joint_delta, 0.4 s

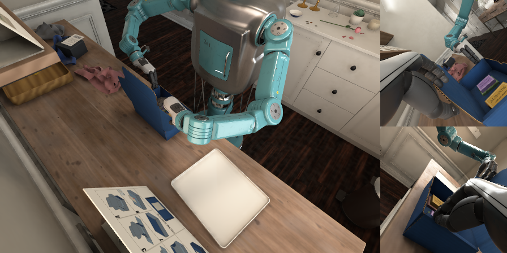R joints 56 59 -64 113 112 -43 -57, 417 -122 888, 4 37 -93, 9 92 38, 0, tips 15 46 123, 22 52 126, 5 46 124. L joints 65 31 -34 72 113 -87 -70, 540 135 996, -1 -50 -87, 13 86 -49, 45, tips 13 -15 125, 21 -75 125, 4 -75 126. Torso joints 269. Base. Camera 836 537 1575, -43 -42 -80, -72 69 3

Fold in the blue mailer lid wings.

R497498498497499500497500t501501500i498490497m500500500 L458527509567500576667498t505499500i500500500m500501500
